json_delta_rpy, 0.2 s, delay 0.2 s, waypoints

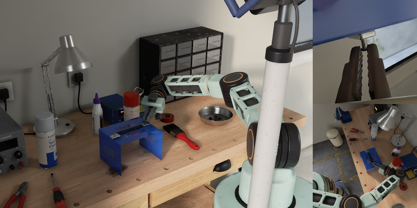R 596 -86 151, -42 86 -28, -90 -44 0, 7. Camera -419 971 884, 61 -68 -41, -74 -68 2

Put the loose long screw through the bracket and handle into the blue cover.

{"arm": {"position": {"x": 0.3, "y": 0.9, "z": -3.6}, "grip": 0.05}}
